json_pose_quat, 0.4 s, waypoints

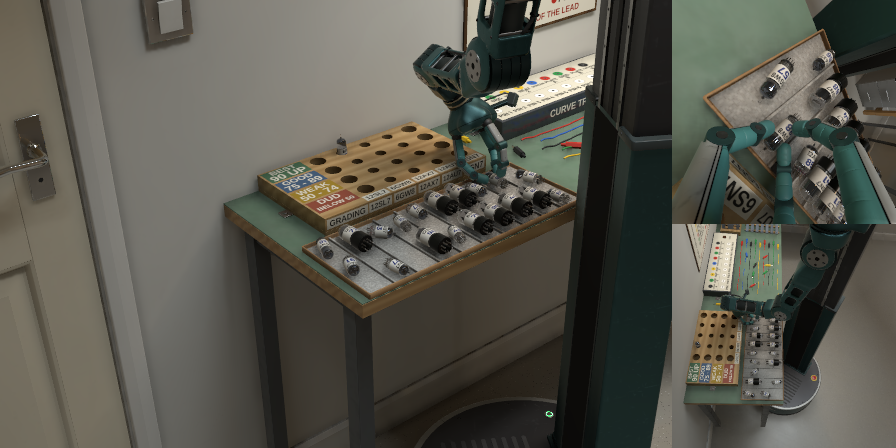R 54 -255 28, -31 50 -81, 53 80 29, 24, tips 0 -21 152, 17 10 152, -17 10 152. Base. Camera 450 1356 859, -4 -87 -49, -100 8 -4
{"arm": {"position": [0.054, -0.255, 0.028], "rotation": [0.222, -0.234, -0.921, -0.216], "gripper": 0.024, "thumb": [0.000, -0.021, 0.152], "index": [0.017, 0.010, 0.152], "middle": [-0.017, 0.010, 0.152]}, "base": [0.000, 0.000, 0.000]}

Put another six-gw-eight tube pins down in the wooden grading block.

{"arm": {"position": [0.054, -0.255, 0.027], "rotation": [0.221, -0.235, -0.922, -0.215], "gripper": 0.021, "thumb": [0.000, -0.019, 0.153], "index": [0.015, 0.009, 0.153], "middle": [-0.015, 0.009, 0.153]}}
